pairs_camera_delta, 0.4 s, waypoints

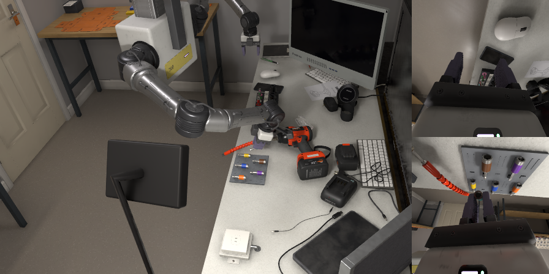R 209 28 1508, -20 68 71, -1 72 -69, 13. L 242 -453 2001, 12 78 62, 97 3 -22, 64. Base. Camera 1091, -12 -77 -62

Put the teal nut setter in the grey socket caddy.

R: position x=+10 y=-84 z=+104 rotation rx=+3.4 ry=+6.4 rz=-24.2 grip=-13 | L: position x=+0 y=+0 z=+0 | base forward=+0 left=+0 turn_left=+0.0
